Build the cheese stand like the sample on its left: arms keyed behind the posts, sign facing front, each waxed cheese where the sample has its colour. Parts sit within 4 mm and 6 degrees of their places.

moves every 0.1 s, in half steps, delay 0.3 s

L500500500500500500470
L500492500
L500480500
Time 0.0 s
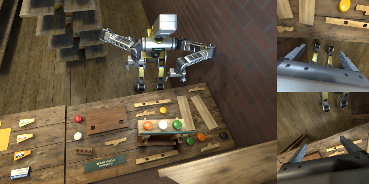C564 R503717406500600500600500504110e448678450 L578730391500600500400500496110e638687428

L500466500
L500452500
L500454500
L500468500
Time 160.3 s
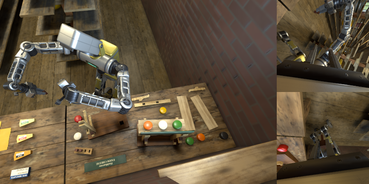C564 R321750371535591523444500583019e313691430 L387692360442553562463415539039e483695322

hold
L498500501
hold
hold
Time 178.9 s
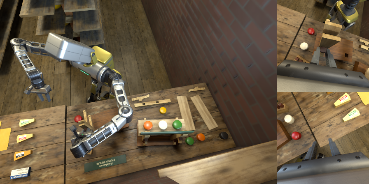C564 R341735345496590456400500507038e301685428 L426720291482582555595500531019e488691308

L500512500
L500510500
L500508500
hold
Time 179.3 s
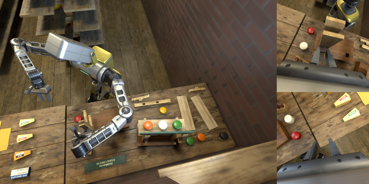C564 R341735345496590456400500507038e301685428 L426723291482582555595500531019e489692308

hold
L500502500502500499512
hold
L500502500500500500500
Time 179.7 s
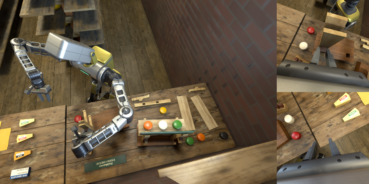C564 R341735345496590456400500507038e301685428 L426724291482581555595500531021e489693308

hold
L500500500
hold
hold
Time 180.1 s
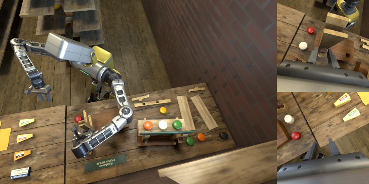C564 R341735345496590456400500507038e301685428 L426724291482581555595500531031e489693308

R500484500 L500484497e497486502
R501464502 L501466494
R500434503 L502448493498500501500
R500406500 L504442489494500502500
R499384498 L503440488484500505500
R500372500e524452499 L502446486476498508500
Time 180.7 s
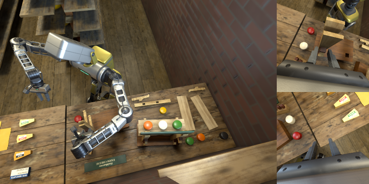C564 R341730345496590456400500507038e302682428 L426720290482581555595500531031e487690308

R500368500e529448495 L500446484469496512500
R500368500e531450488 L499444483464496516500
R499374498e535452483 L498440484458494518500
R499380498 L496436485454492519500
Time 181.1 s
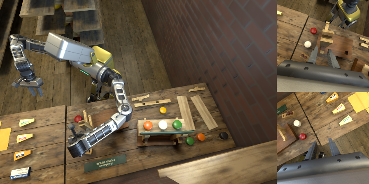C564 R341704345497590456400500507038e306673428 L427707288477587544594509532031e488685310

R502398499 L494430492458490518500e531476527
R500420500 L491432505467488516500
R499446498 L484452528482488509500
R499466498 L477476551501488502500
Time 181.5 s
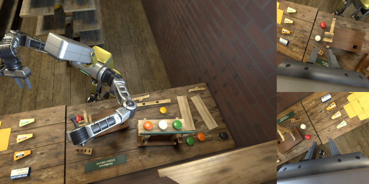C564 R341678345497590456400500507038e314663424 L426694284464592514590530530031e495680315

R499486498 L473508569524488492500
L473532579540488484500
L476546580550490479500e479500489
L480548572550494479500e479502489
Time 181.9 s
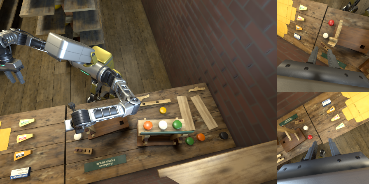C564 R341667345497590456400500507038e317660422 L422686292459591503586537535031e496677317

L482548562541498481500
L485544552530500487500
L488534537518500494500
L493522523
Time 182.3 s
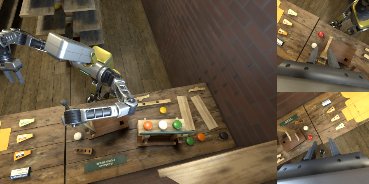C564 R341667345497590456400500507038e317660422 L417695308472591532587510549031e492678315

L496512511502500499500
hold
hold
hold
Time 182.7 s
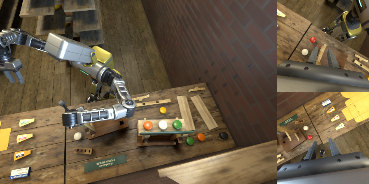C564 R341667345496590456400500507038e317660422 L415702315476588542587500549031e492680314

B499500501
B497500507
B493500519
B488500534
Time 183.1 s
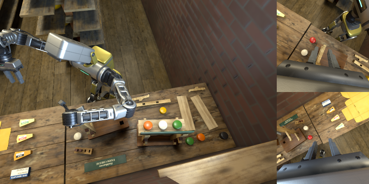C564 R341667345497590456400500507038e317660422 L415702315477588542587499550031e492680314

R503498500 B483499548
R503498500 L504498502 B479499559
L503498500500498500500 B476498567
R502500499 L503500500 B475498572
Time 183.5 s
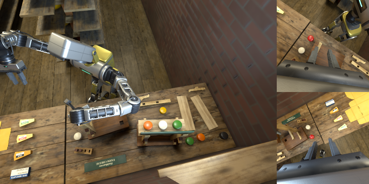C564 R350667342501590456400500498038e319660416 L427702319473588540582499557031e503680324

B474498575
B474499575
B475499572
B477498566
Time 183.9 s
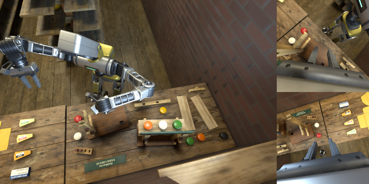C564 R372667337510590457403500477038e326660404 L452702331465588533568499574031e525680352

B480498557
B484499545
B489500532
R497500500 L499500498 B494500518
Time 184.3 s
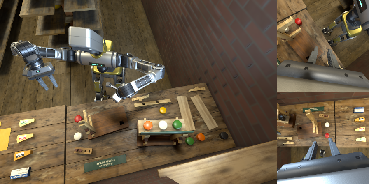C564 R393667338518590460409499458038e335660394 L472702347459588525552500586031e540680382

B499500509
L496500498500502500500 B503500511
B507500522
B511501536
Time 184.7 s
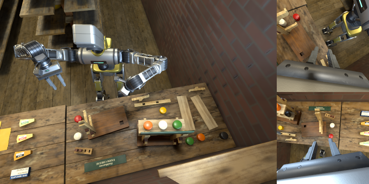C564 R399667339520590461412499452038e338660391 L478702353458588522546500589031e544680393

B515501549
L503500500500498500500 B518501559
R503500498 L503500500 B520501567
R503500500 B521501573
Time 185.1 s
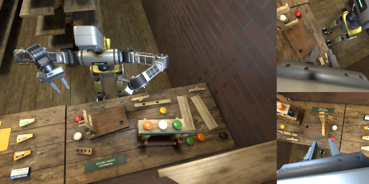C564 R410667332524590463417500444038e344660378 L487702354456588518538500592031e548680399

B522502576
B523502577
B522502576
B521501572
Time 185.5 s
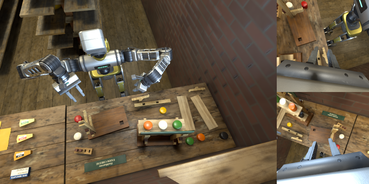C564 R435667320531590469431500428038e361660352 L506702359453588508517500599031e556680416

B519501565
B517501557
B514501547
B511500535
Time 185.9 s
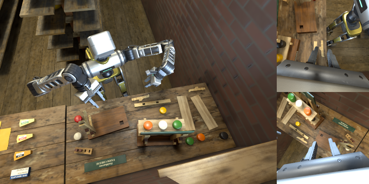C564 R462667315537590477448499415038e383660330 L523702367452588498496500600031e560680434

R497500500 B507500522
L499500498 B502500509
R497500500 L499500498
hold
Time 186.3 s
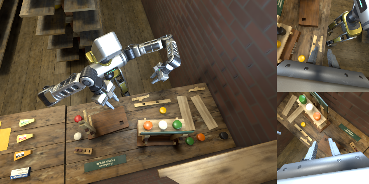C564 R477667314540590481458500409038e396660320 L532702373453588493484500599031e561680444

L499500498
hold
R500500500
hold
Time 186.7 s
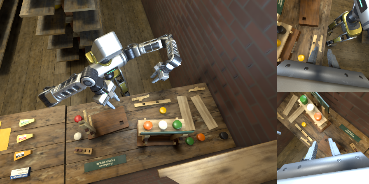C564 R477667314540590481457500410038e396660320 L531702373453588493484500599031e560680444

hold
L502514496500500500529
L504534492
L507566487
L510592480e512530499
L513612475e512534493
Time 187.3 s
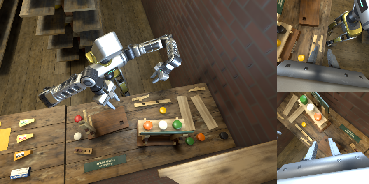C564 R477667314540590481457500410038e396660320 L531704372453588493484500599056e561682443

L513622472e513538490
L516628472e513544485
L516628472e511544479
L516622472e509540475
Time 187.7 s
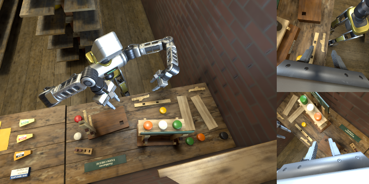C564 R477667314540590481457500410038e396660320 L534724368453588493484499599060e564689442

L517614474e507540469
L517598476e505536474
L514580482e503530478
L507552487e501520482
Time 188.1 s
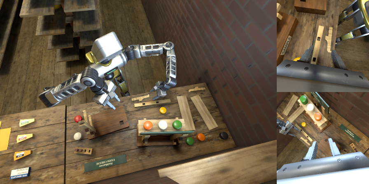C564 R477667314540590481457500409038e396660320 L537751362452588493485499599060e566698437

L502532493e500512487
L500514497
L500504500
hold
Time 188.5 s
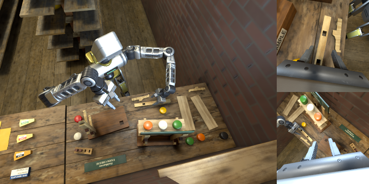C564 R477667314540590481457500410038e396660320 L539766358452588493485499599060e566703432

hold
L493514498
L486528495
L478544494
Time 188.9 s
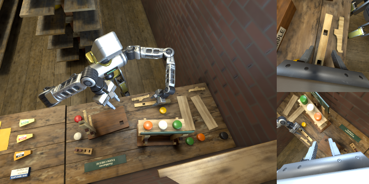C564 R477667314540590481457500410038e396660320 L539767358453588493484500599060e566703432

L474548495
L478540497
L488524497497500500500
L493512498
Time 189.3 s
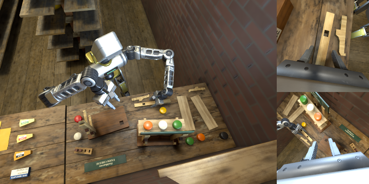C564 R477667314540590481457500410038e396660320 L535776357453588493484500599060e566707430

hold
L500500500
hold
hold
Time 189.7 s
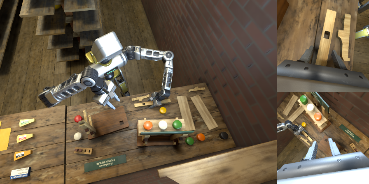C564 R477667314540590481457500410038e396660320 L533778357453588492485501599060e566708430

hold
L500500500500500500460
L500500500500500500460
L500500500500500500460
L500500500500500500490
L500500500500500500490
L500500500500500500490
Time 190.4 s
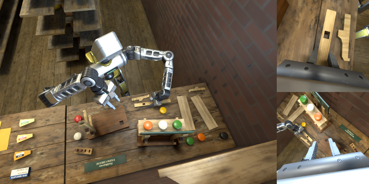C564 R477667314540590481457500410038e396660320 L533778357453588492485501599030e566708430

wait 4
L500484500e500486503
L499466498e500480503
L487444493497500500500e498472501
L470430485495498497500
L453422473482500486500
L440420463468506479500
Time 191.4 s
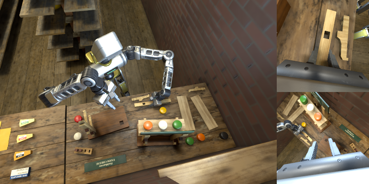C564 R477667314540590481457500409038e396660320 L533774356453588492484501599030e566705430

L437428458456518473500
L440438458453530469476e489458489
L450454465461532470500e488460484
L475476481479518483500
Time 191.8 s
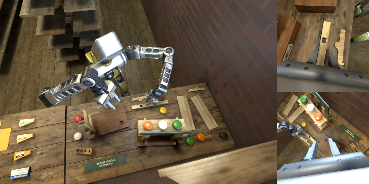C564 R477667314540590481457500410038e396660320 L522757350462590478488519597019e565696430

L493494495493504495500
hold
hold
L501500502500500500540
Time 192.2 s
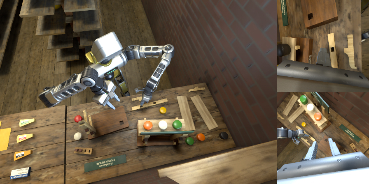C564 R477667314540590481457500409038e396660320 L514750345473589463510541591000e563691428

L511506504501498502540
L523514510507494505540
L542530518517488515527
L557542527527480525500
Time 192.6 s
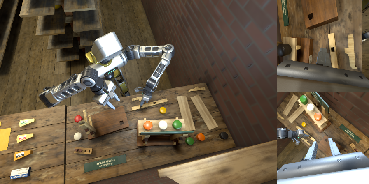C564 R477667314540590481457500409038e396660320 L514750345473589462509541591017e563691429

L569550533536474530500
L571550536541474529500e506530508
L563542532536476523500e503518500
L553534525528480516500
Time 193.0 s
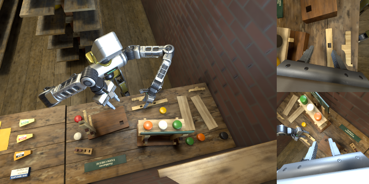C564 R477667314540590481457500410038e396660320 L524757349465589472494528596060e565698433

L535526516517486509500
L520518510508490504500
L510508503
hold
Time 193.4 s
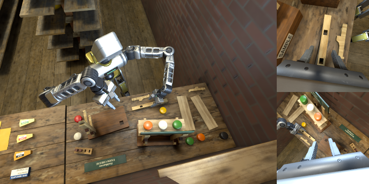C564 R477667314540590481457500410038e396660320 L537765355454588487476502597060e566702433

hold
hold
L493514498
L483530495
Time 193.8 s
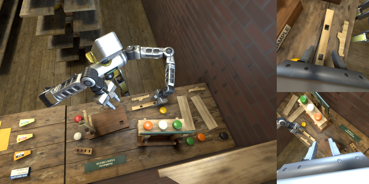C564 R477667314540590481457500410038e396660320 L539767356454588487473500596060e566703433

L477546493
L474550493
L478540494
L486526495
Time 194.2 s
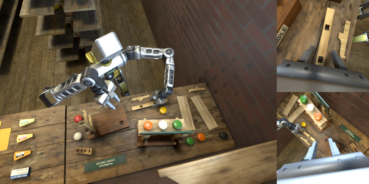C564 R477667314540590481457500410038e396660320 L535774355454588487473500596060e566705431

Le498496491
hold
L500498500
hold
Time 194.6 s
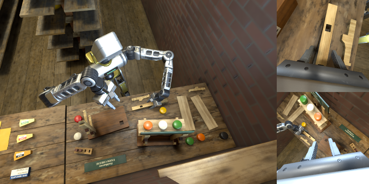C564 R477667314540590481457500410038e396660320 L533779354454588487473500596060e566707429

L500500500500500500460
L500500500500500500460
L500500500500500500460
L500500500500500500490
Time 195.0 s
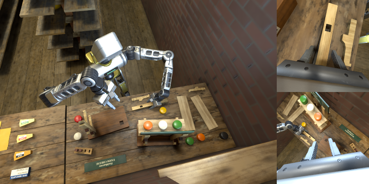C564 R477667314540590481457500410038e396660320 L533778354454588487473500596043e566706429

L500500500500500500490
L500500500500500500490
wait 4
L500486500
L497468500500502500500
L489438496496508498500
L478416492490516497500
L464408483477526490500e495458504
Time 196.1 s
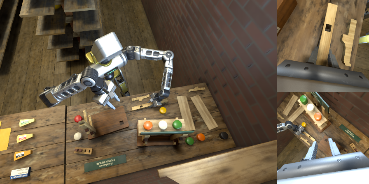C564 R477667314540590481457500410038e396660320 L532775354454588487474500596030e566705429

L450414475465536481500
L444424470457538475500
L441432467454538470500
L442438464456536466500
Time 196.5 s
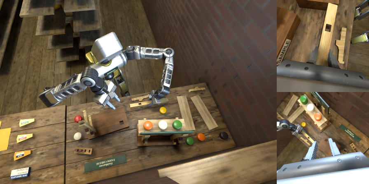C564 R477667314540590481457500409038e396660320 L527760351457589483488513598030e565698430

L445442462458536462500e486458478
L446446461457536458500e478448472
L445450459458534456500
L444454458462532451500
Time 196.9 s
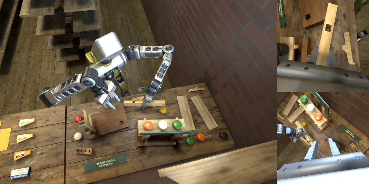C564 R477667314540590481457500410038e396660320 L514746344470589464521542588030e562690427

L444456458465532449500
L444456455467530447500
L443458450470526445500
L441462447472524441500e419440429
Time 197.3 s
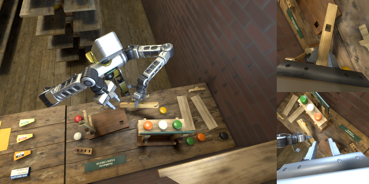C564 R477667314540590481457499410038e396660320 L503735336489582444558551564030e555678418

L438466444473520440500e405444427
L437476442477516442500e396458426
L440488443481514446500e393474429
L452506451485508458500
